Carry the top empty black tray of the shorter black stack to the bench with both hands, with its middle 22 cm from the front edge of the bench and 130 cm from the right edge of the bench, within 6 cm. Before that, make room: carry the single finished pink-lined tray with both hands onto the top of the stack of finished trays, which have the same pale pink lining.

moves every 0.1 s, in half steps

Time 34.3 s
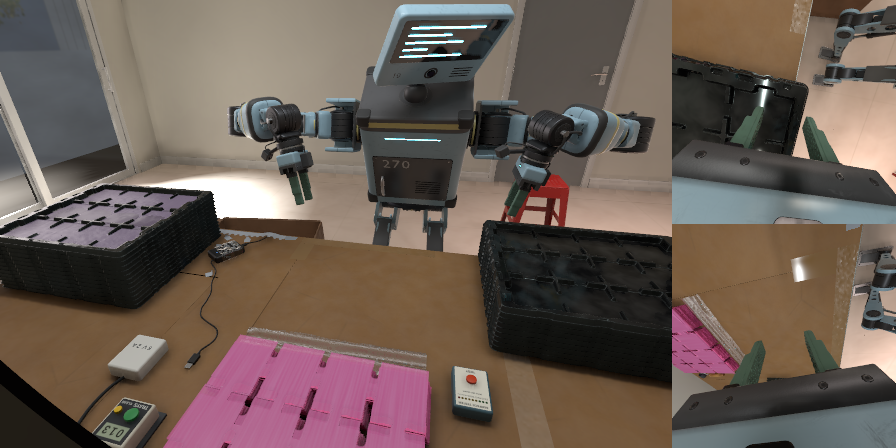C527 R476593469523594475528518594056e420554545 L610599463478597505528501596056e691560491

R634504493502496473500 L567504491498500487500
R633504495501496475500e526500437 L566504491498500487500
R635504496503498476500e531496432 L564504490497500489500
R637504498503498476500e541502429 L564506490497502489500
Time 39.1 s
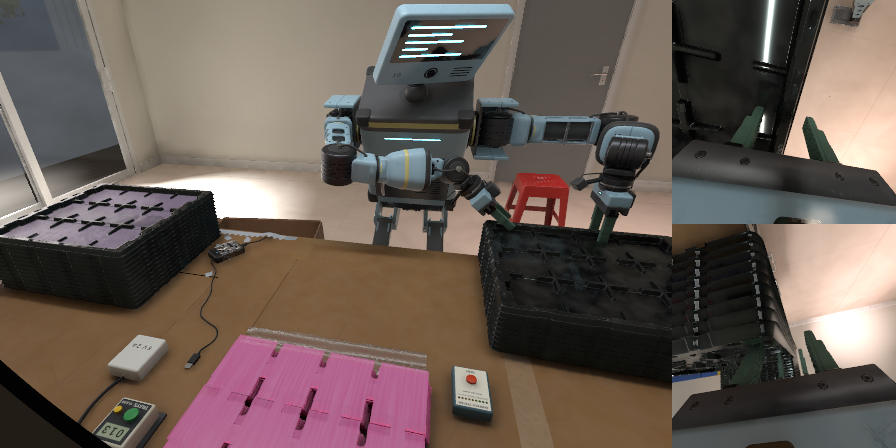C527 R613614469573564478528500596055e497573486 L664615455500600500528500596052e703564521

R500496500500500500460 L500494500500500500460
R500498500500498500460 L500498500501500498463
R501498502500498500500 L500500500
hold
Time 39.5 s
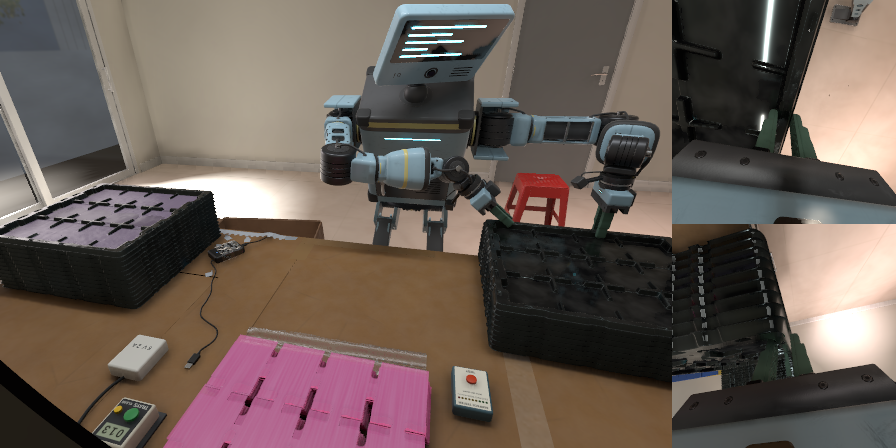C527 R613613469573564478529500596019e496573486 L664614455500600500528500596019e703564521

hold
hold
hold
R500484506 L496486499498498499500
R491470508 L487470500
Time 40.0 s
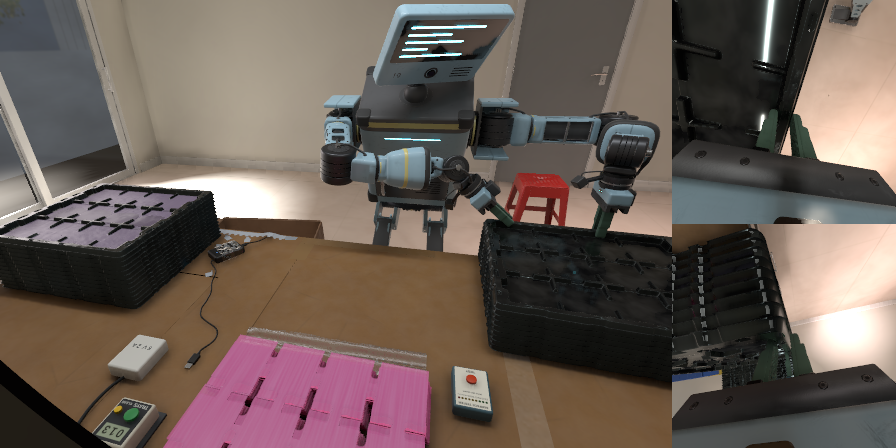C527 R613612469573565478529500596019e496572486 L664613455500600501528499596019e703564521

R460462513498496499500 L456462505
R425464519 L421464511496498501500
R405476523e408478514 L400476518
R400490526500496500500 L395490520
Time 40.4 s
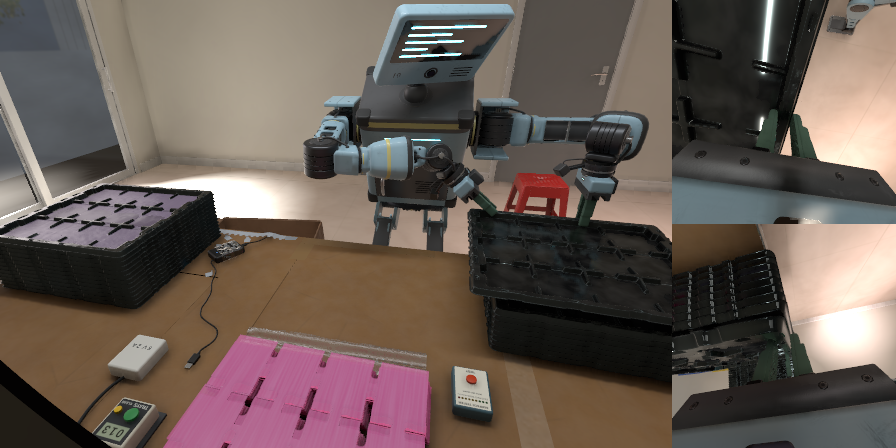C527 R599605472573565477529501596019e482568487 L650607458500600500528500596019e702563514

R400498526 L395498520
R398500525 L394500520
R398500525 L394500520
R398498525e399486555 L393498521e454488413
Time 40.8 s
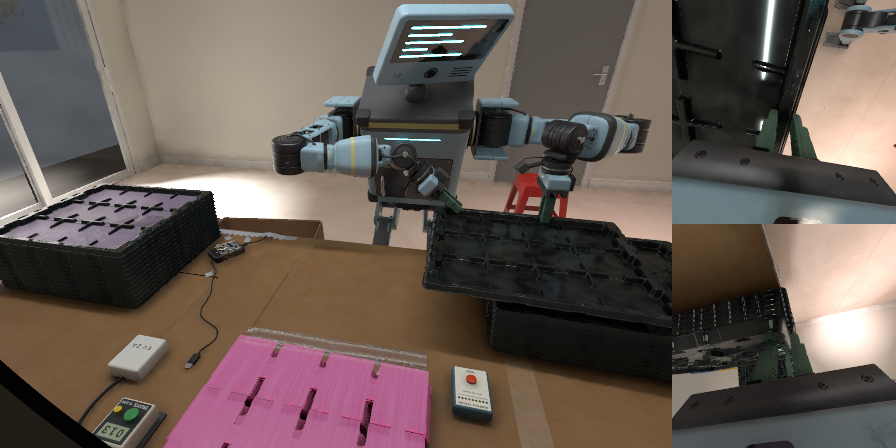C527 R577605476573565477529501596019e460568495 L628606463500600500528500596019e695562498

R400500526e401482562 L395498522498498501500e442488415
R401498524500496500500 L395498522e431488410
R401500524 L393500521e425488412
R401500524500496500500 L394500520
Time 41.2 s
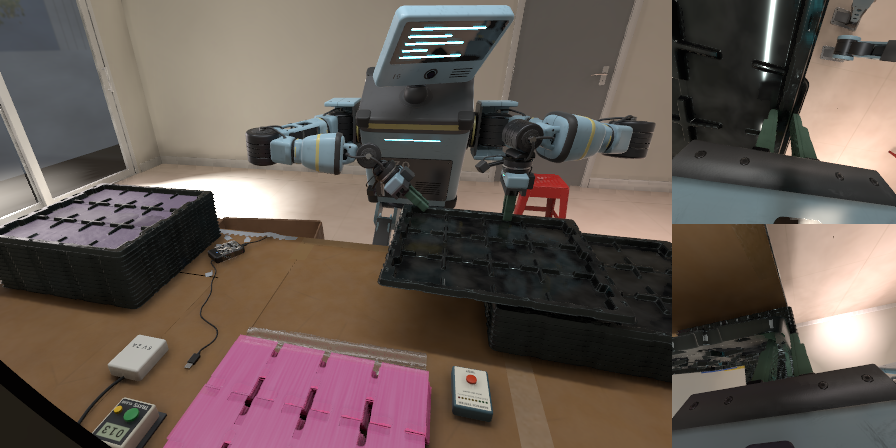C527 R555605481573565478528501596019e440564511 L606606467501600500527500596019e681560479

R399498523 L393500522
R401500524 L395500522499498502500
R401498522 L394498520e394486436
R401500522 L394500520
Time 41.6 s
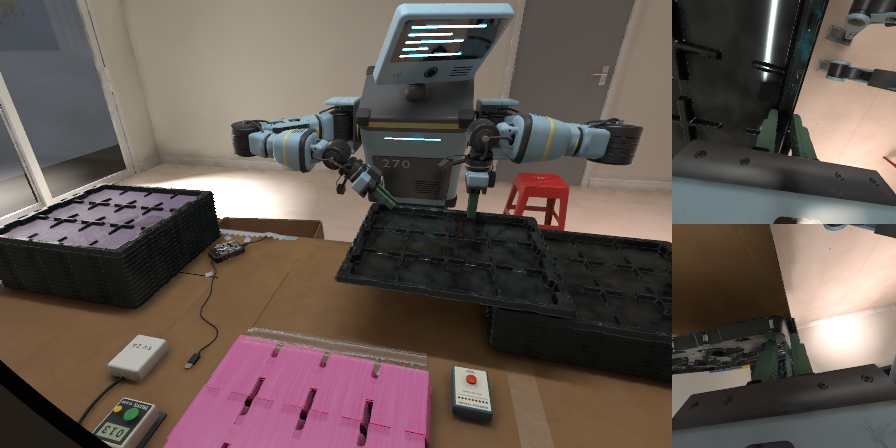C527 R532605485573565479527500596019e424564533 L584607472501600500527500596019e660558463

R402502520 L393502522
R402508520498498499500 L395506522
R404514521 L395514522
R406522521 L395522522e388502482
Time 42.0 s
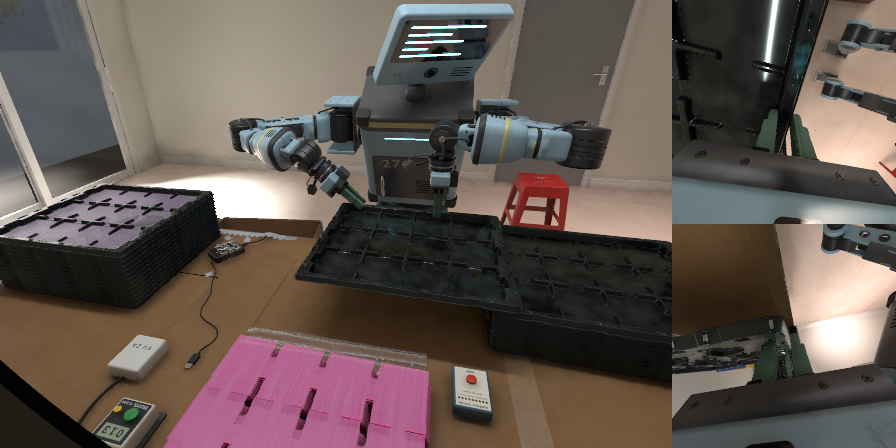C527 R510606490574564479527500596019e417567557 L562608477501600500526500597019e635558455

R411536519 L402536520
R418550516 L406550519
R426566515500498500500 L418566516
R438574512 L428574516
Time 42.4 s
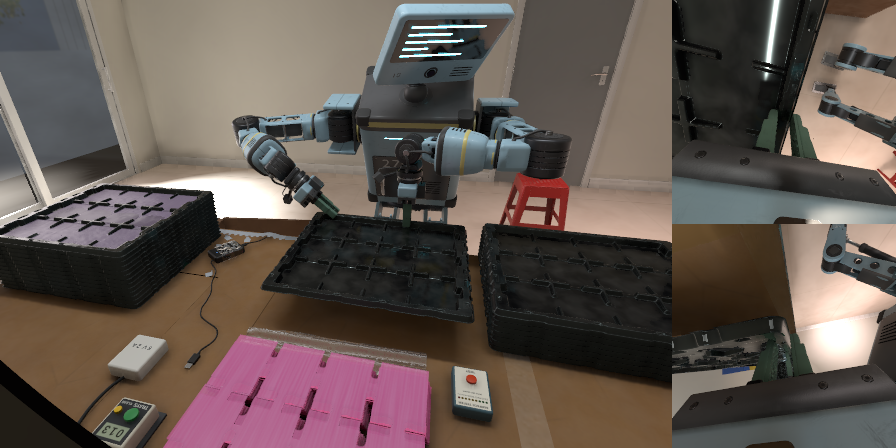C527 R491617494574564480526500597019e416568573 L543618481501600500525500597019e615563454

R451576510 L441576513
R462568509 L450568512
R475556507 L464556510e464526508
R486542504 L473542506
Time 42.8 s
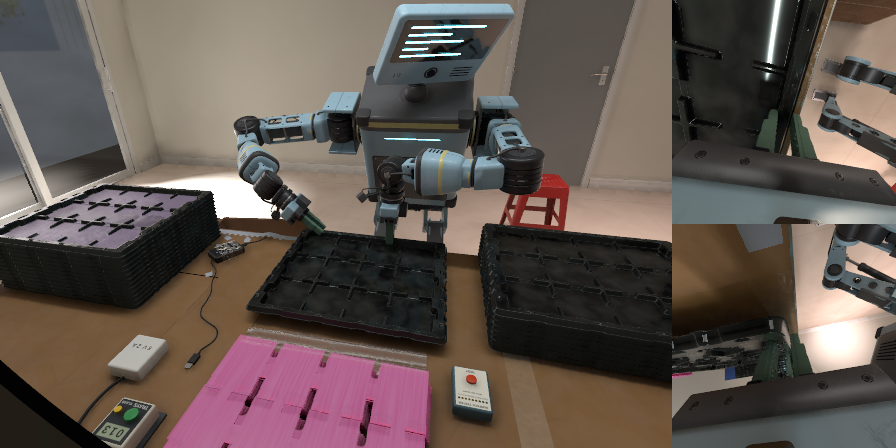C527 R481631496574565480526500597018e416570575 L533633483501600500525500597019e605571456

R496522501 L485522502
hold
R506502500 L496500501
hold
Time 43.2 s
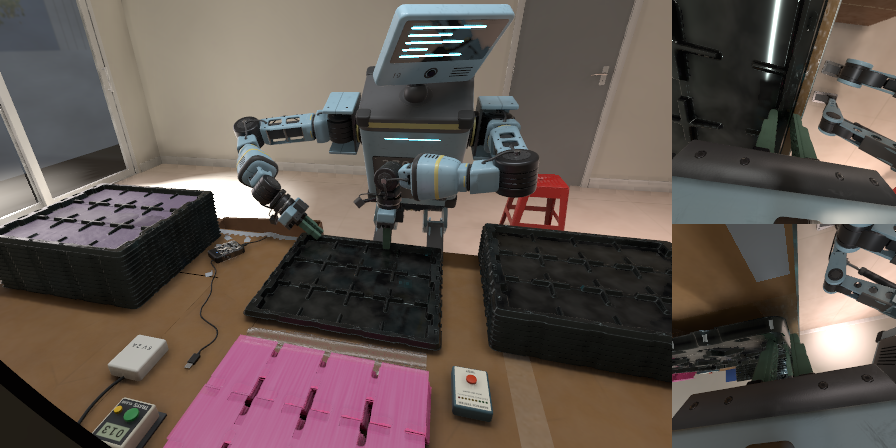C527 R480634497573565480526500597018e416570575 L532636483501600500525500597019e603572457

hold
R507504498 L496502501
R507508498 L496506501
R506510500 L496510501
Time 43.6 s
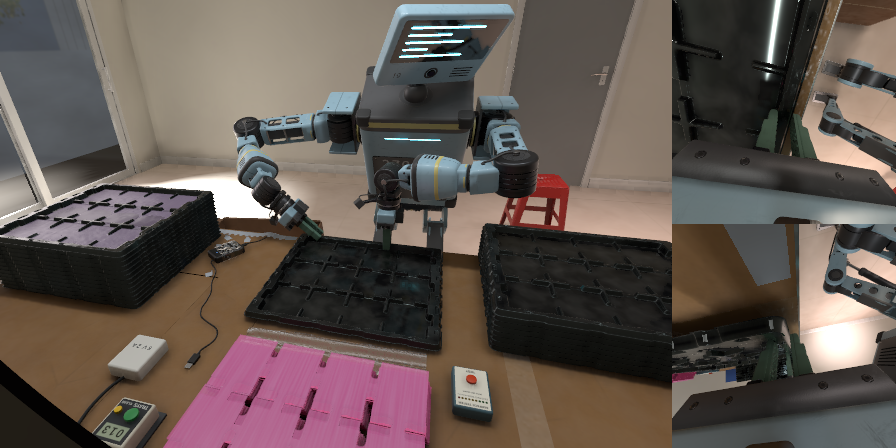C527 R480635497574565480526500597018e416570575 L532637483501600500525500597019e603573457

R506510500 L496510501
R508510500 L496510501
R508510500 L498510501
R500496500500500500500 L498498499499500502500
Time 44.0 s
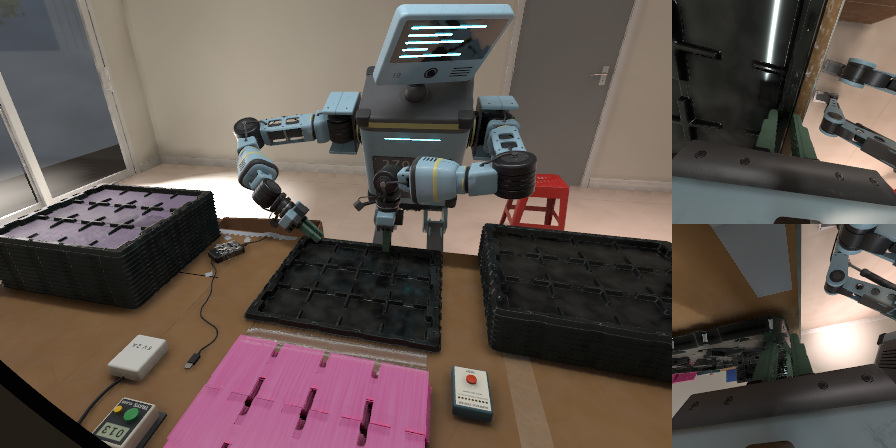C527 R479637497574564479527501596018e417571575 L532638483502600499525500597019e602574457

hold
hold
L500500500
hold
L500500500
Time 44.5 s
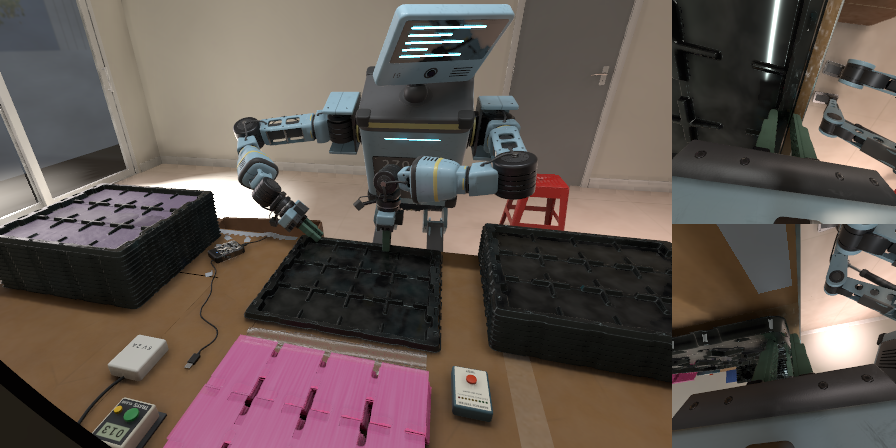C527 R479636497573565479526501596018e417571575 L531638483501600500525500597019e603574457

R502500501500500500528 L498500499499502502527
hold
hold
hold
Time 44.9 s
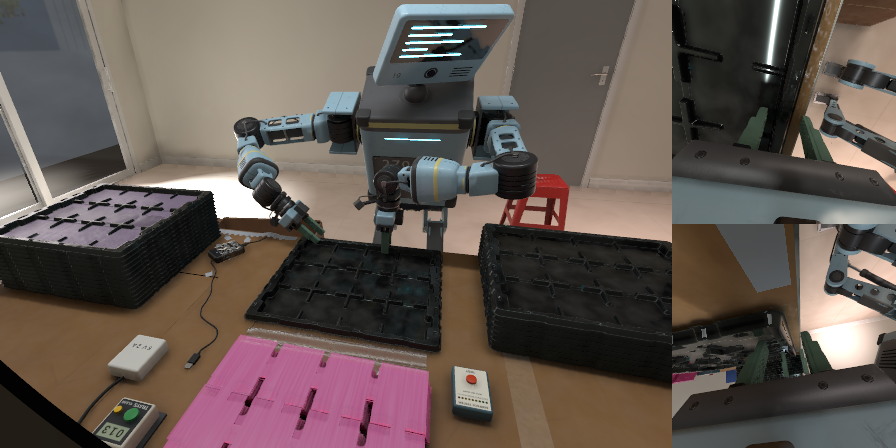C527 R480636497573565479526501596046e417571575 L531638483500600499526501597046e603574457

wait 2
R500492500 L500492500
R500474500 L500474500
R498452501 L501450502
R496428507 L509428505
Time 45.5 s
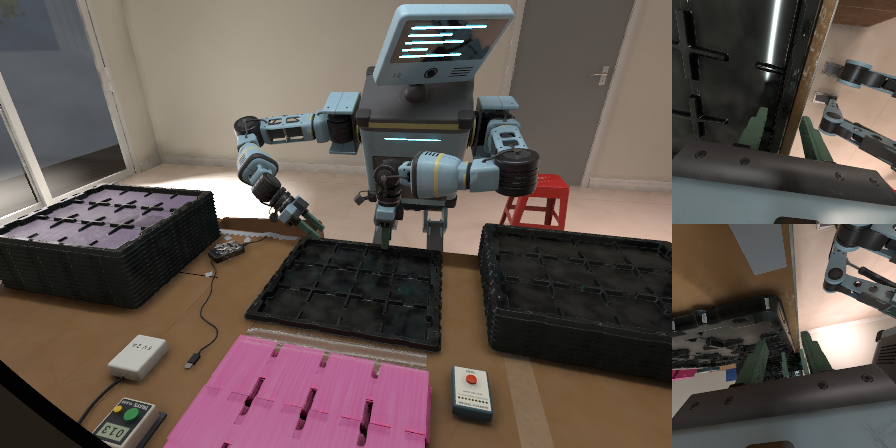C527 R479631497573565479526501596046e417569577 L531632483500600499526501597046e603571456

R491410514 L514410509
R487404521 L519404512e511442497
R487412523 L523412513
R489430522 L522430511
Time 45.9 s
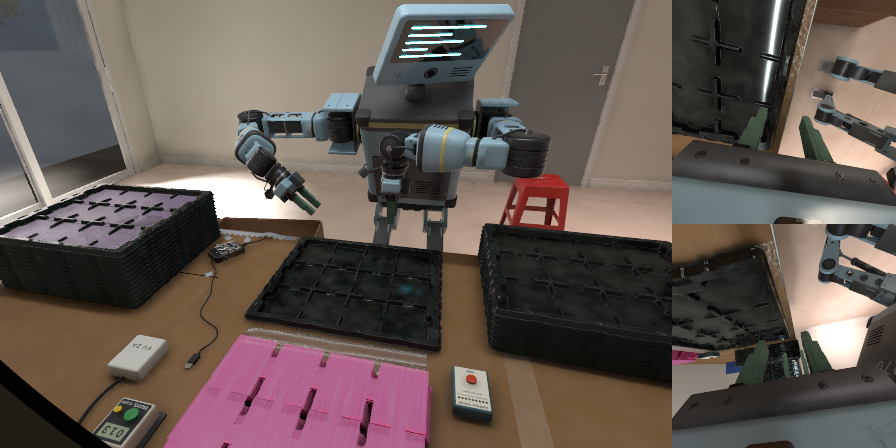C527 R477611501573565479527501596046e418564586 L535613486500600499526501597046e606560456

R493456515 L514454509
R496480505 L505480504
hold
R500500500
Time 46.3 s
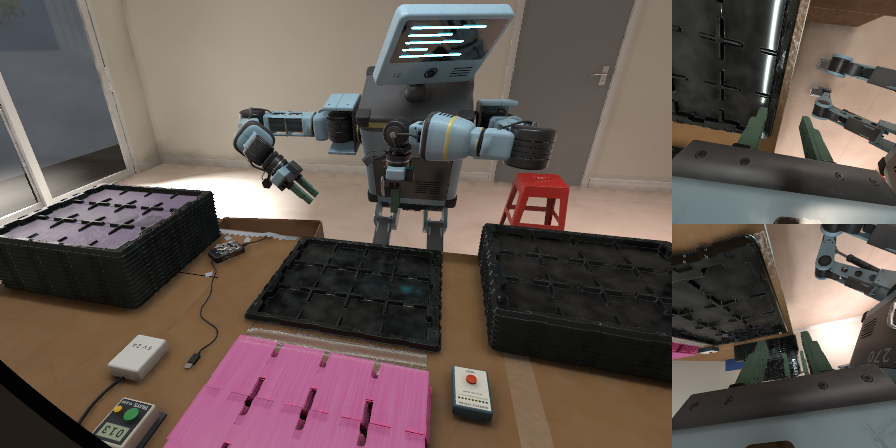C527 R476605503573565479526501596046e418563589 L537607487500600499526501597046e607557456

hold
hold
L500500500
hold
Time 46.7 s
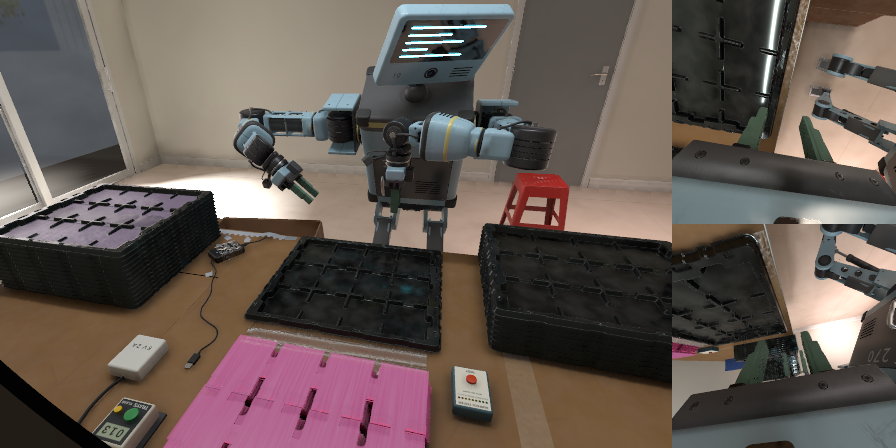C527 R476605503573565479526501596046e418563589 L537607487500600499526501596046e607557456

hold
hold
hold
hold
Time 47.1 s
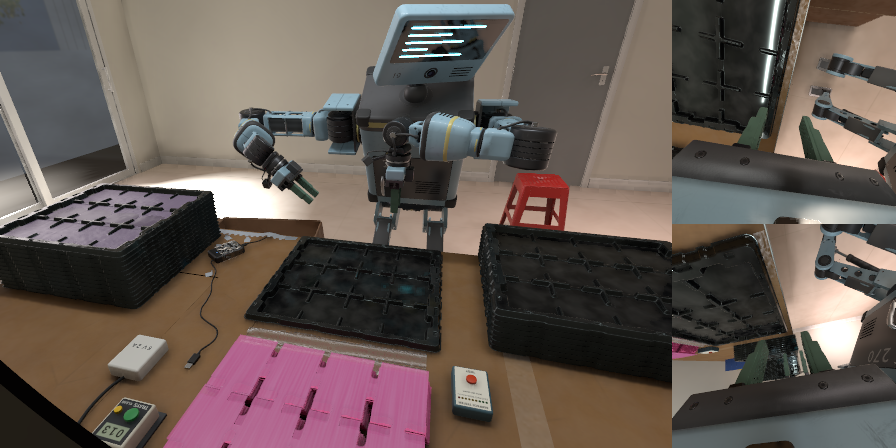C527 R476605503573565479526501596046e418563589 L537607487500600499526501596046e607557456

done
